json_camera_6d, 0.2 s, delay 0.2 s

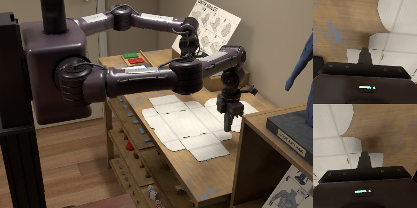R 263 89 1447, -1 88 48, 37 44 -82, 0. L 132 -68 1739, -1 88 48, 37 45 -81, 0. Base. Camera 829, 1 -88 -48
{"right": {"position": [0.263, 0.089, 1.447], "rotation": [0.930, -0.168, 0.327, 0.368, 0.445, -0.817], "gripper": 0.000}, "left": {"position": [0.132, -0.068, 1.739], "rotation": [0.930, -0.164, 0.328, 0.366, 0.450, -0.815], "gripper": 0.000}, "base": [0.000, 0.000, 0.000]}

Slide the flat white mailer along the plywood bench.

{"right": {"position": [0.261, 0.132, 1.468], "rotation": [0.930, -0.167, 0.328, 0.368, 0.446, -0.816], "gripper": 0.000}, "left": {"position": [0.131, -0.026, 1.758], "rotation": [0.931, -0.163, 0.328, 0.366, 0.450, -0.815], "gripper": 0.000}, "base": [0.000, 0.000, 0.000]}
